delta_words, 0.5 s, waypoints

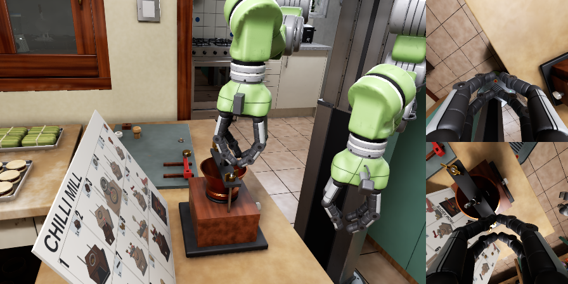R 64 269 526, 0 100 0, 94 0 -34, 0, tips 18 -7 146, 18 6 146, -18 8 145, -18 -6 145. L 275 374 481, 0 100 0, -94 0 33, 4, tips 18 10 147, 18 -10 147, -18 -10 147, -18 10 147. Base. Camera 490, 2 42 91, 100 -5 0

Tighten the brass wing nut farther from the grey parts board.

R left 3 near 1 ccw 59 open 1t500502499i500497498m500497499r500502499 L right 0 tipaway 0 close 1t500500499i500500500m500500500r500500500 B500500500
